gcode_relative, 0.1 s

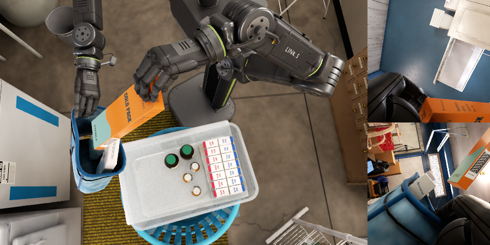R 543 157 1439, 69 39 -61, -3 86 52, 13, tips 15 21 106, 18 44 103, 4 49 102, -12 56 101, -29 100 76. L 376 293 1701, 73 24 -64, -68 31 -67, 19, tips 13 -21 104, 17 -52 106, 4 -52 105, -10 -51 102, -23 -48 92. Camera 400 470 2136, -11 -21 -97, -86 50 -1

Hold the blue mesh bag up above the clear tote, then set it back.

T1 G91 G1 X-0.4 Y-0.4 Z0.2 A0.0 B0.0 C0.0 S0.3
T2 G91 G1 X0.0 Y0.0 Z0.0 A0.0 B0.0 C0.0 S3.4
